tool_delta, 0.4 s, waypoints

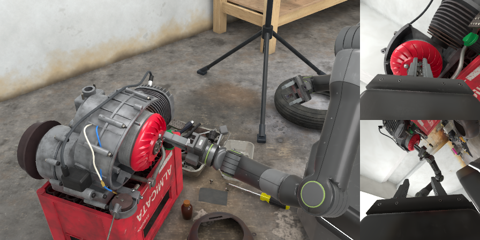R 391 802 1279, -63 -23 -74, 38 74 -56, 58. L -66 706 911, -90 -19 39, 0 90 44, 12. Camera 1117, -2 58 82, 100 4 0

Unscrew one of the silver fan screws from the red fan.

R500500501501499500500 L500499500501500469515
